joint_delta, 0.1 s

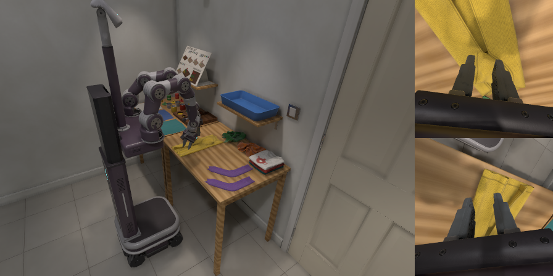R joints -8 14 61 92 48 24 -72, 328 -83 97, -11 29 -95, -55 78 31, 31. L joints -20 41 28 83 6 20 -18, 484 24 101, 11 -8 -99, 54 84 0, 29. Torso joints 742. Base. Camera -292 -1295 951, 47 72 -50, 84 -54 2

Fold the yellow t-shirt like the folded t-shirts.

R495487493516461481489500 L519461528540540476387500 B500500500
